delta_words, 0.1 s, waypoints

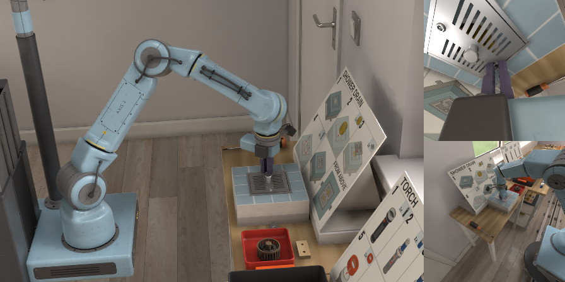R 102 988 1581, 0 100 0, -82 0 57, 7. Base. Camera 1078, -3 49 87, 100 5 0

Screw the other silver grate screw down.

R left 1 down 1 near 1 cw 28 close 7 B500500500
